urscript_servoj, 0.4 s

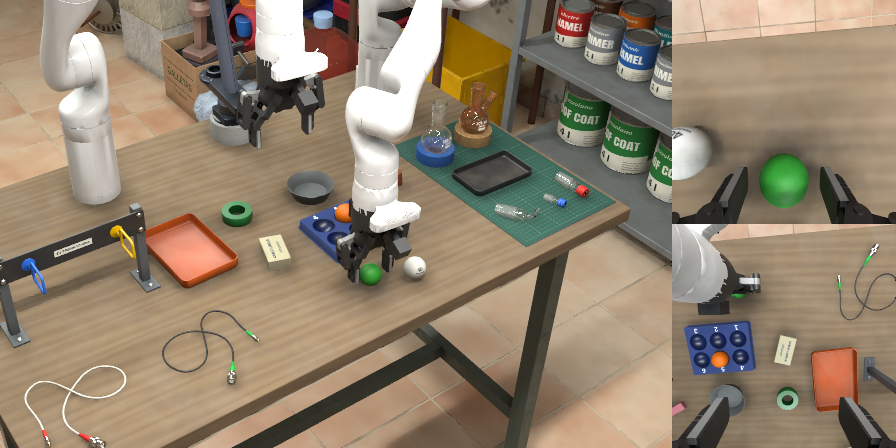R joints 5 23 -35 88 13 74 139, 444 -119 279, 0 0 -100, 0 -100 0, 85. L joints 14 65 -46 67 45 66 119, 563 -12 38, 0 0 -100, 0 -100 0, 60. Camera 1599 -734 1096, -67 42 -61, 52 86 2
servoj([0.0830, 0.4009, -0.6066, 1.5278, 0.2341, 1.2860, 2.4229]) # right
rq_move(0) # right
servoj([0.2509, 1.1280, -0.8084, 1.1676, 0.7938, 1.1565, 2.0776]) # left
rq_move(76) # left

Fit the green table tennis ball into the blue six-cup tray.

servoj([0.2516, 1.1275, -0.8085, 1.1666, 0.7942, 1.1563, 2.0771]) # left
rq_move(148) # left
